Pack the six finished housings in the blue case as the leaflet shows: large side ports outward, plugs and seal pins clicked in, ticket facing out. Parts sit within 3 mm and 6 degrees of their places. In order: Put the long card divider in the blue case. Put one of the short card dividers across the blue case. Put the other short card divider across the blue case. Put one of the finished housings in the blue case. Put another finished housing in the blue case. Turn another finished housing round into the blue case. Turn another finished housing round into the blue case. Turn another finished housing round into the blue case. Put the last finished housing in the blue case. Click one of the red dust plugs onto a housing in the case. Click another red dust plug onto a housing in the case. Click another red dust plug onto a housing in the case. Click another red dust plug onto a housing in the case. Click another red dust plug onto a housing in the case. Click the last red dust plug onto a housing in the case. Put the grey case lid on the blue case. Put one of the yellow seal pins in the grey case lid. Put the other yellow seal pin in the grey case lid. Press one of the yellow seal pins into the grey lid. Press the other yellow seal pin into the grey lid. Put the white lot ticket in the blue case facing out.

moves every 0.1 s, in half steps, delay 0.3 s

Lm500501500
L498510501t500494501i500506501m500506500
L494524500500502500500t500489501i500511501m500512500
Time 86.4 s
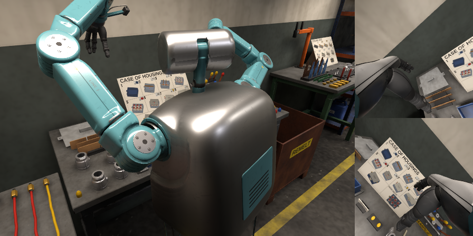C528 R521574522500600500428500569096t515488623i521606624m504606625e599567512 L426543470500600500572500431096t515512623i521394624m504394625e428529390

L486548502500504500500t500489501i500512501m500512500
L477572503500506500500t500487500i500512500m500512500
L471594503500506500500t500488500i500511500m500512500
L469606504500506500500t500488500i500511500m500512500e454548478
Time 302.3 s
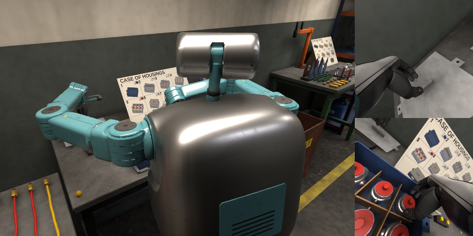C528 R485631477500600501458499591041t515517624i522573625m504573625e563580482 L383633498500600500556500417028t515475624i521432626m504431626e405584405

R600466533497502499500e606480506
R602472534497504499500i500497500m500499500
R602476534t501511498i500492498m500496499
R602480534500504500500t500502500i500499500m500499500
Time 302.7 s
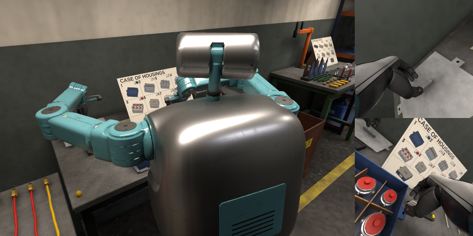C528 R498620482499600501459499591029t515523624i521568625m504568625e576573484 L383634498501600500556500417028t515475624i521432626m504431626e405584405

R603480536i500502500m500501500
R605482535499502498500e610498464
R605484535499504498500e605498455
R604484533t500499500e604504447
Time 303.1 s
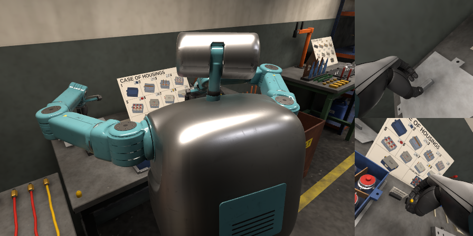C528 R520615489499600500462499592020t515530624i521563625m504565625e599571482 L383634498501600500556500417028t515475624i521432626m504431626e405584405

R604486533e594506440
R603486536500504500500
R595488532
R585490528
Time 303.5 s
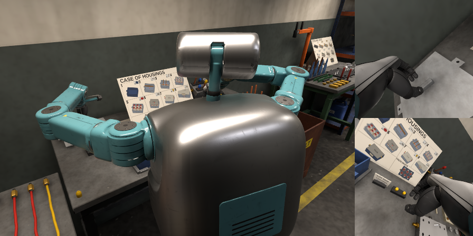C528 R545611498499600500463500593026t515527624i521567625m504567625e627572470 L383633498501600500556500417028t515475624i521432626m504431626e405584405

R563492522499502498500
R540496514
R518498508
hold
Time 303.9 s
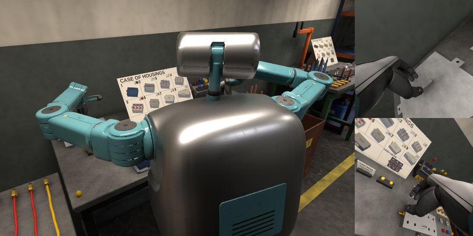C528 R561609503499600500465500594026t515527624i521567625m504567625e639574460 L383633498500600500556500417028t515475624i521432626m504431626e405584405

hold
hold
hold
L500510500
L500520500501498502500
